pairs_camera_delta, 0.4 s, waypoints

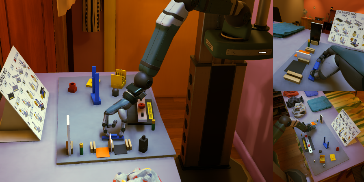R -86 163 1519, 0 100 -6, -100 -1 -6, 21, tips 16 23 125, 15 73 125, 6 43 74. Base. Camera 885, 4 -89 -46

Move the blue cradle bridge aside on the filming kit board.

position x=+0 y=+1 z=+1 rotation rx=+0.0 ry=-0.1 rz=+0.0 grip=-6 thumb thumb_x=-1 thumb_y=+7 thumb_z=+0 index index_x=+0 index_y=+2 index_z=+0 middle middle_x=+0 middle_y=+0 middle_z=+0
